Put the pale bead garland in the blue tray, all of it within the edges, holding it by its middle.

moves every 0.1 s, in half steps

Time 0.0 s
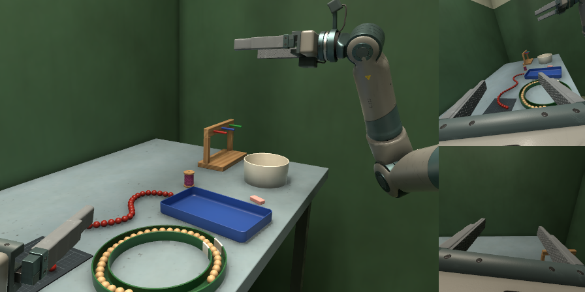C515 R518502482412507548548515586128e614571462 L443550360509507599599514490128e487611273

R501498498 L501498498
R496506491499500496500
R489518480498500492500
R476538461496498484500
R460560440492498475497
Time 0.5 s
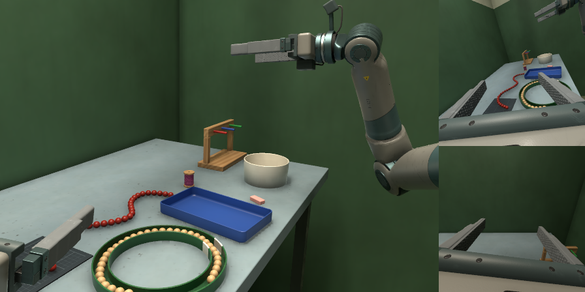C515 R515506479413512547549514586128e614570463 L443550360509507599599514490128e487611273

R445580423489496466500
R439594414486496460492
R436602409485496458500
R435606407485496458492
R433606406487494456500
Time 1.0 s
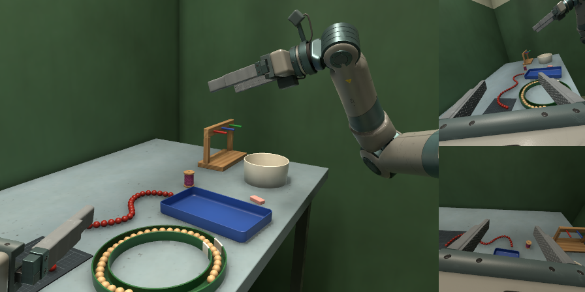C515 R502525462419539543550509586109e606560467 L443550360509507599599514490128e487611273

R433606406487494456493e387472504
R434602410485500458500e391458503
R439596416486510460494e393446502
R445590423485520465500e383446493
R449586430485528467494e371452481
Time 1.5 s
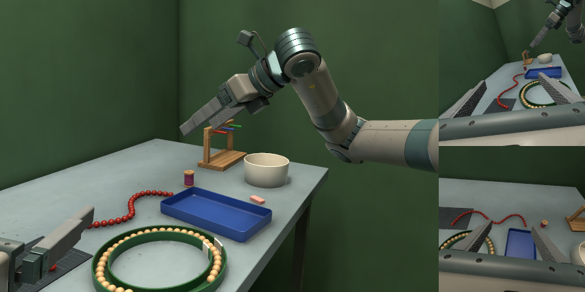C515 R489546446435564541556504583090e584552467 L443550360509507599599514490128e487610273

R452584432484534469500e369454473
R452582434485538473494e377438469
R452582432488544478500e385426469
R452586432493548487500e390422464
R449592430497550495500e384434451
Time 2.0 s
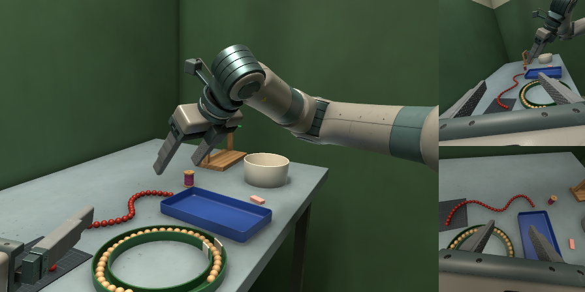C515 R479563432460576550578500563084e559540461 L443550360509507599599514490128e487610273

R447596431500550498500e381444439
R448592435500548500500e383462429
R454584442500544500500e395474430
R463568454500534502500e419488440
R473550466500522502500e443496455
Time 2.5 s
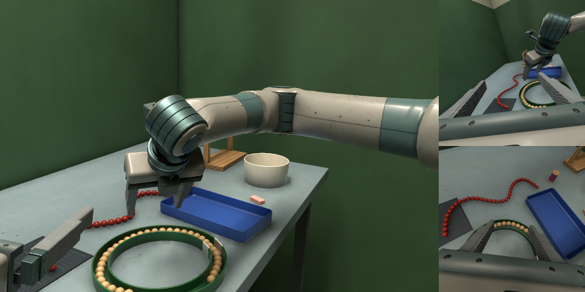C515 R469581421477576560593499536084e537532449 L443551360509507599599514490128e487611273

R482532478e469498475
Re484496487
hold
hold
hold
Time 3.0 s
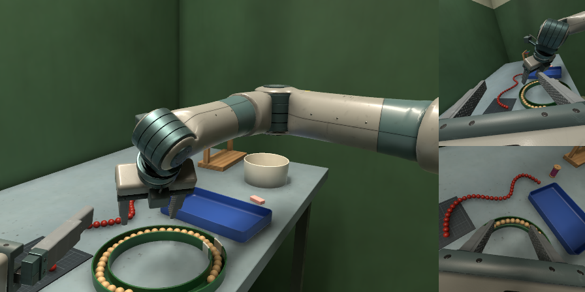C515 R467584419478576561594500534084e533531445 L443550360509507599599514490128e487611273

hold
hold
hold
R504496499
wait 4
R499500504
R497502513500498500500e508486508
R493508529500494500500e519474516
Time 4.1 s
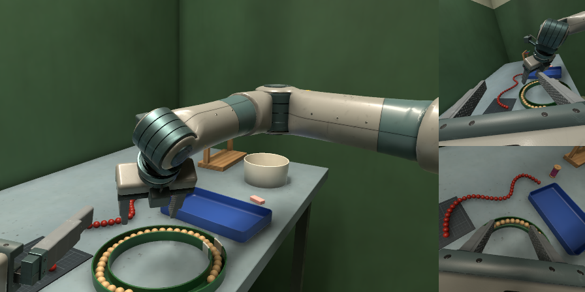C515 R467584420478576561594500534084e533531446 L443550360509507599599514490128e487611273

R492514541500492500500e526462520 Le500496500
R491522546500492500500e526466520
R490530544500492500500e526484520
R494534533498494500500e520498515
R495538520e513516511
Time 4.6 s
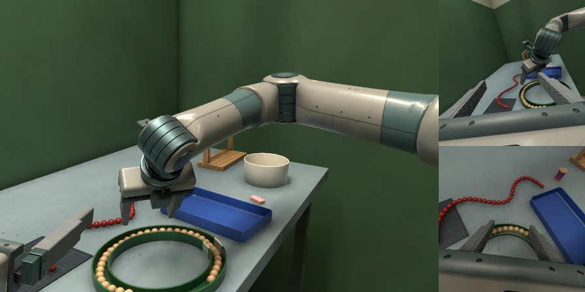C515 R465589428475576560592500539084e538526450 L443551360509507599599514490128e487611273

R498532509e505520505
R501528504500498500500e500518500
R502526500
R502522500
R501518498
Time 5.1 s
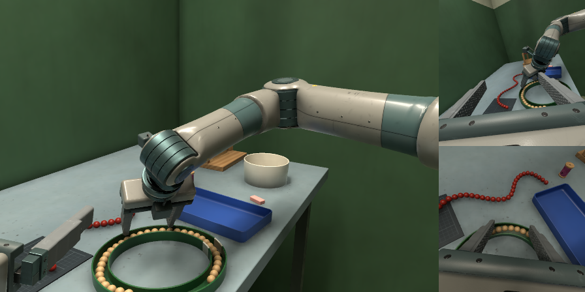C515 R465595429475577559592500540084e539529450 L443550360509507599599514490128e487611273

R502516500
R500516500
R500516502500500500490
R499516504498500499490
R500514506498500499490
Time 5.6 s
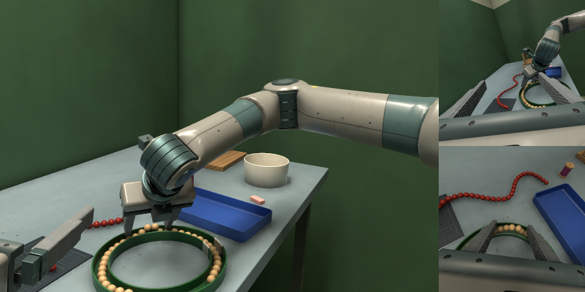C515 R464595429474576560592500540074e539529450 L443550360509507599599514490128e487611273

R500514506498500499490
R500514506498500499490
R501512506
R501510506
R503506503500500500490
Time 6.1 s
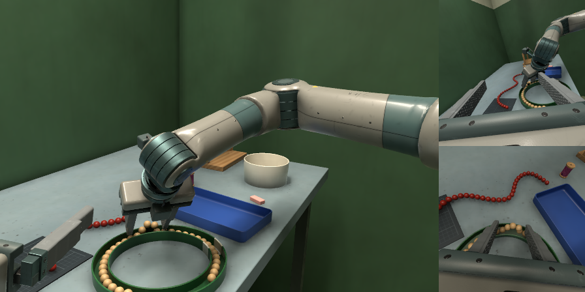C515 R464595430474576559592500540065e539529450 L443550360509507599599514490128e487611273

R503502503500500500490
R502502501500500500490
R502502501500500500490
R502502501500500500490
R502502501500500498490
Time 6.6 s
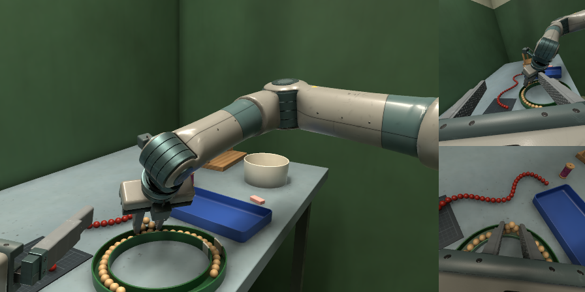C515 R464595430474576560592500540036e539529450 L443550360509507599599514490128e487611273

R502502501498500499490
R502502500498500500490
R502502500500500500490
R502502500500500500490
R502502500500500498490
R502502500500500498490
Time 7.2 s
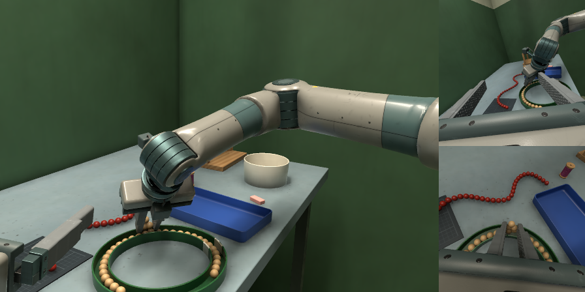C515 R464595430474576559592500540025e539529450 L443550360509507599599514490128e487611273

R502496500500500498490
R502490500
R502478500
R504468499
R504454499
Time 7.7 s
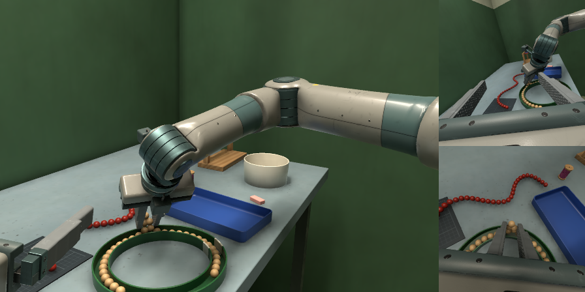C515 R464593430475577559592500540025e540528451 L443551360509507599599514490128e487611273

R502446500
R502446500
R501452498
R501466498502500500500
hold
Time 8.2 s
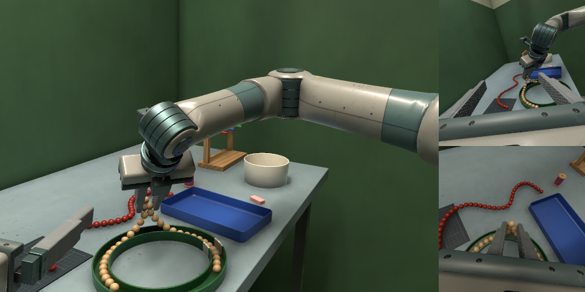C515 R464583430475577559592500540025e540523451 L443550360509507599599514490128e487611273

hold
hold
hold
R502484500e500482498
R502468500e501462498
R502436500e502432493
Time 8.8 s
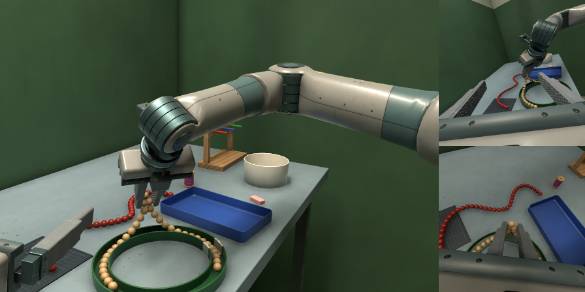C515 R464581430474576559592500540025e540520451 L443551360509507599599514490128e487611273

R501408498e506420492
R501380498502496500500e516394490
R502366500502494500500e522396490
R505358503502490500500e532404494
R510356508502486501500e542420502
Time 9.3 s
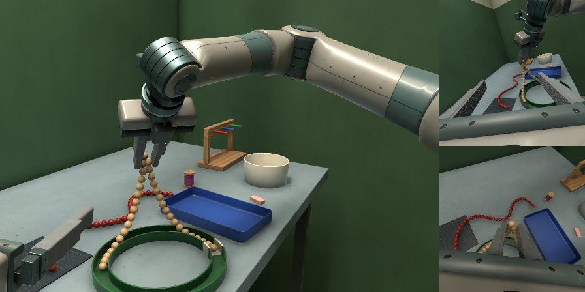C515 R464557431472576559590500543024e544501449 L443550360509507599599514490128e487611273

R517356518505482503500e556430510
R524354529505480503500e571440521
R534360545505478503500e585450528
R541368558505476503500e598462535
R552384574505474505500e612480544
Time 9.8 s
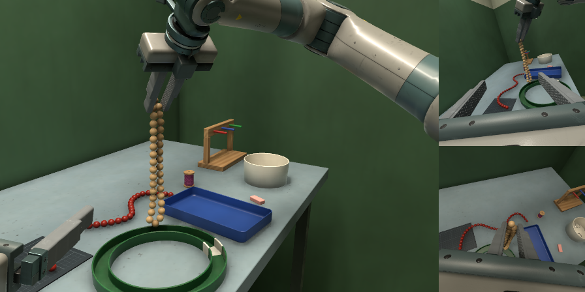C515 R469531437464574557584500554024e558489453 L443550360509507599599514490128e487611273

R561402584505474505500e622498549
R566424590505474505500e626514550
R567444592505476505500
R563464585505478505500
R556482574505478505500
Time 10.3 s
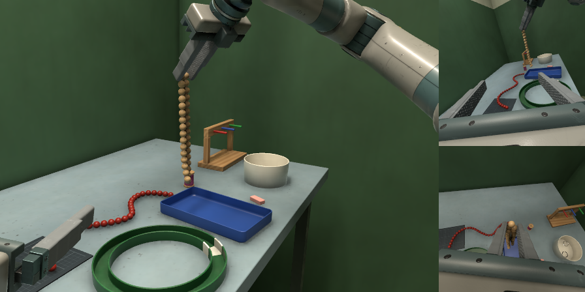C515 R482516456451571551573501569024e583491463 L443550360509507599599514490128e487611273

R544492561505480505500
R537494546505484503500
R527496532504488501500
R518496520502492501500
hold
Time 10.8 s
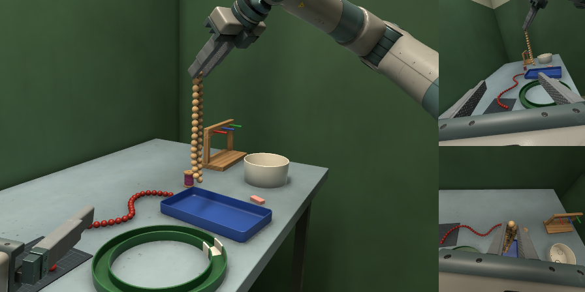C515 R488516465445568548566500575024e597498467 L443550360509507599599514490128e487611273

hold
R502498500500498500500
hold
hold
hold
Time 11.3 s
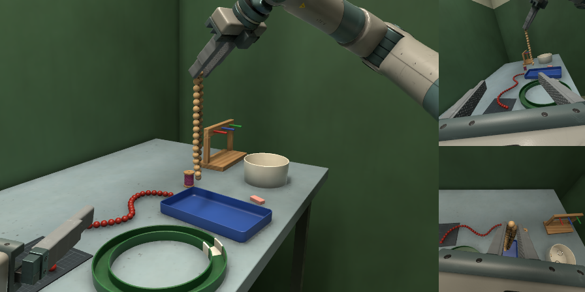C515 R488516466445568548566500575024e598499467 L443550360509507599599514490128e487611273

hold
hold
R500496494
hold
hold
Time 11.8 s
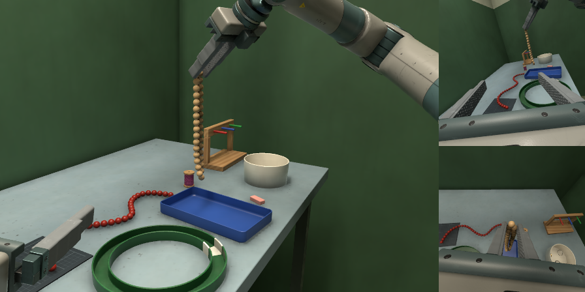C515 R488516465445568548566500575024e597499467 L443550360509507599599514490128e487611273

hold
hold
hold
R501508496500498500500
R503522495500496500500
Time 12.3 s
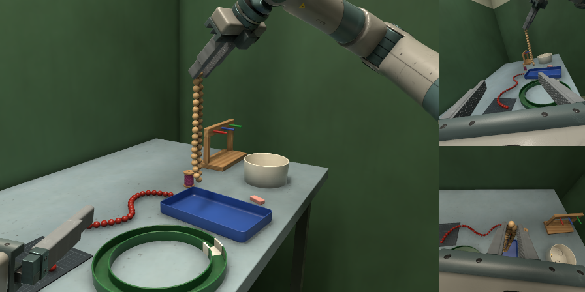C515 R488516465445568548566500575024e597499467 L443550360509507599599514490128e487611273

R505546495
R507568494500494500500
R512592489500492498500
R517608485498490499500
R522618482498490499500
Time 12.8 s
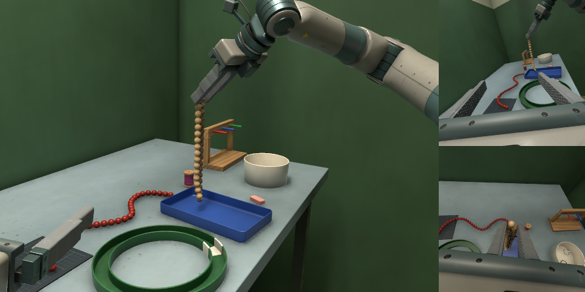C515 R490531464444569546563500578024e601506469 L443550360509507599599514490128e487611273

R526622479498490499500
R531622476497490497500e537550507
R534622473497488497500e540548504
R538622470497490497500e542542504
R540622469497490497500e540544502
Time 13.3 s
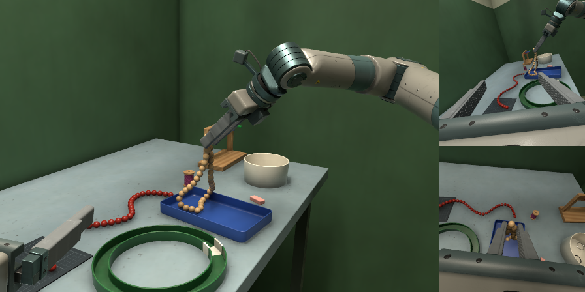C515 R496558460442570541558500582024e610517471 L443550360509507599599514490128e487611273

R543620466498490499500
R545616466500490498500
R547612465500490498500
R548606463497490497500
R549596465498492499500
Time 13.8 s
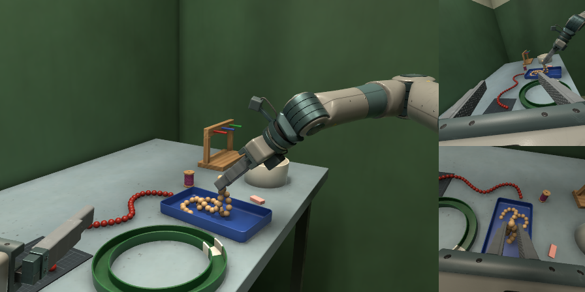C515 R505581454441572537553500585024e618526471 L443550360509507599599514490128e487611273

R545584466
R540568469
R534552473
R528536479500498498500
R521526484
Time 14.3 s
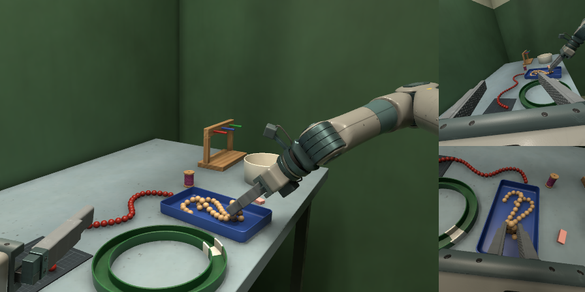C515 R512593449439571536551500586024e622530470 L443550360509507599599514490128e487611273

hold
hold
hold
hold
hold
hold
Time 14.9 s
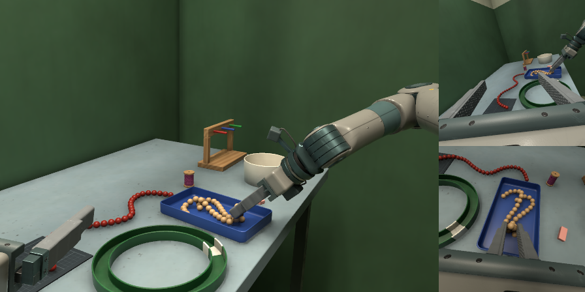C515 R513594448439571536551500586024e623531470 L443550360509507599599514490128e487611273

R502510500500502498524
hold
hold
hold
R501492498
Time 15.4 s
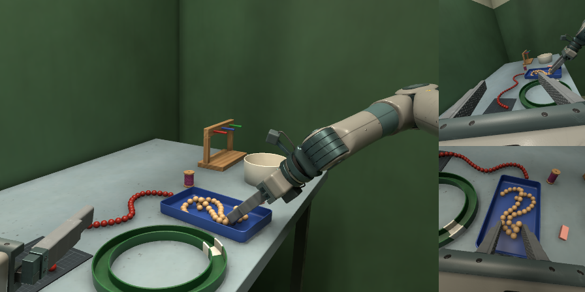C515 R513595448440572536551500586048e623531470 L443550360509507599599514490128e487611273

R500484498
R500470498500500500503
R496444501500500502500
R496442501501500504500
R496458501
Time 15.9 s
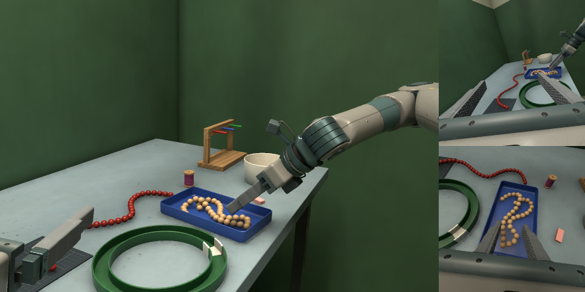C515 R513589448440571536551500586051e624530470 L443550360509507599599514490128e487611273

hold
hold
hold
R501496498
hold
R501494498502500500540
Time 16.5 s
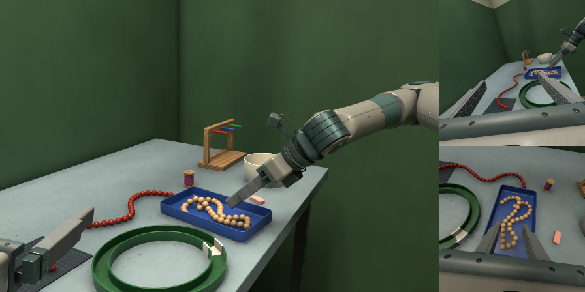C515 R512587448439571536551500586051e624529470 L443550360509507599599514490128e487611273

R498484499502500500540
R496468501500500500540e494484501 Le500500502
R490440502500500500512
R487414505
R484396508
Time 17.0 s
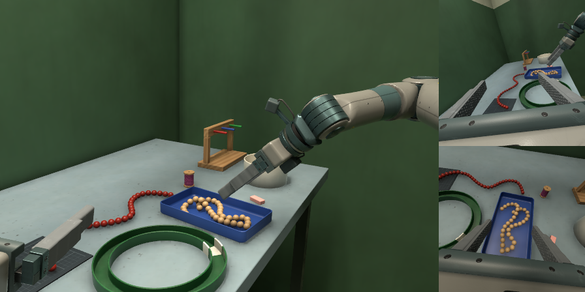C515 R511577449439571536551500586099e624527470 L443550360509507599599514490128e487611273

R484392508
R485406508
R489430505
R494458501
hold
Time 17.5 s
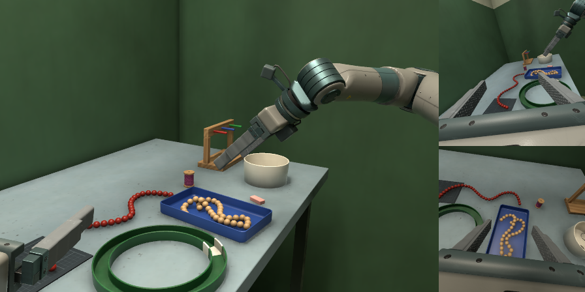C515 R508562451439571536551500586099e621522470 L443550360509507599599514490128e487611273

hold
hold
hold
hold
hold
